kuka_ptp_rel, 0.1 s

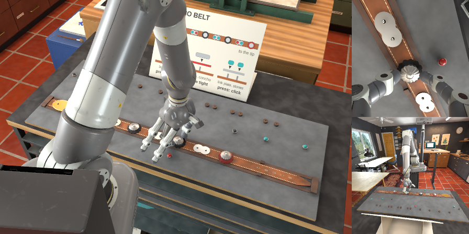R joints 37 31 10 128 -21 24 -155, 424 -188 46, 0 0 -100, -71 71 0, 33, tips 0 -29 176, 30 124 157, 0 27 178, -30 125 157. Torso joints 829. Base. Camera -344 -231 958, 69 5 -73, 7 -100 1

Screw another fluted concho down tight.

GRIP(30.5)
SET_thumb({thumb_x 0.0, thumb_y 1.9, thumb_z 0.1})
SET_middle({middle_x 0.0, middle_y -1.7, middle_z 0.1})
